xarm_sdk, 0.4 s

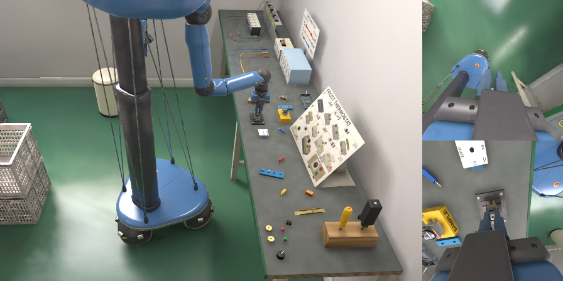R 395 -381 54, 0 0 -100, -68 73 0, 11. L 308 407 135, 0 0 -100, 96 -27 0, 13. Base. Camera -1024 -1160 1246, 60 46 -66, 63 -77 4
right.set_servo_cartesian([394.6, -381.3, 54.1, 180.0, -0.1, -137.2])
right.set_gripper_position(101)
left.set_servo_cartesian([308.5, 407.3, 135.1, -180.0, 0.1, 74.1])
left.set_gripper_position(122)
base.move(0.0, 0.0, 0.0)

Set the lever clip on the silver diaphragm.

right.set_servo_cartesian([394.8, -381.3, 53.8, 179.9, -0.1, -137.2])
right.set_gripper_position(219)
left.set_servo_cartesian([308.6, 407.3, 135.2, -180.0, 0.1, 74.1])
